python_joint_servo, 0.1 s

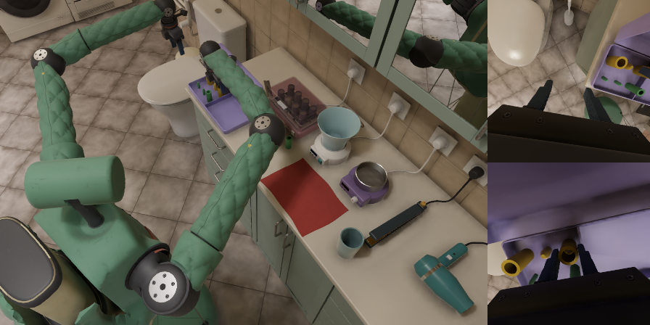R joints 104 -6 -100 66 -81 85 -93, 835 300 875, 13 -4 -99, -29 -96 0, 34. L joints 118 62 -109 86 101 -92 11, 825 544 977, 8 -1 -100, -21 -98 0, 60. Torso joints 448. Base. Camera 13 -596 1990, 42 40 -81, 65 -76 -3
right.servo_j([1.810, -0.097, -1.743, 1.152, -1.417, 1.478, -1.615])
right.gripper.move(0.034)
left.servo_j([2.065, 1.079, -1.895, 1.510, 1.762, -1.613, 0.192])
left.gripper.move(0.060)
torso.move(0.448)
base.move(0.000, 0.000, 0.000)

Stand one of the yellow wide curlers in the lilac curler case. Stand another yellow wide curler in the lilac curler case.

right.servo_j([1.812, -0.098, -1.745, 1.153, -1.419, 1.477, -1.614])
right.gripper.move(0.048)
